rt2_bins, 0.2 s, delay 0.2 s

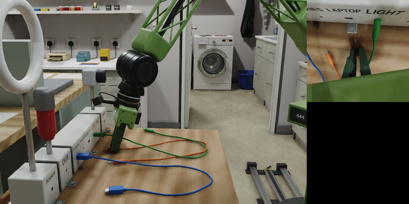R 959 -62 3, 28 -7 -96, -25 -97 0, 10. Camera 1234 729 369, -44 -86 -26, -89 45 -1

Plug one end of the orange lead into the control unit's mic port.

0 118 128 147 128 128 123 254
